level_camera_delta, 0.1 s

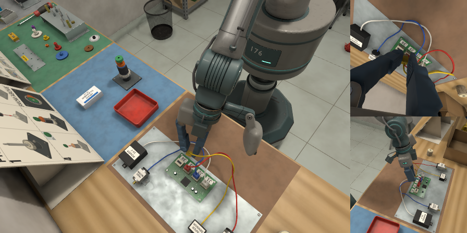R 0 570 253, -23 94 -24, 92 13 -36, 14. Camera 650, -7 84 54, 100 9 0

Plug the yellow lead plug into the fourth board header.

R488505498488513497487
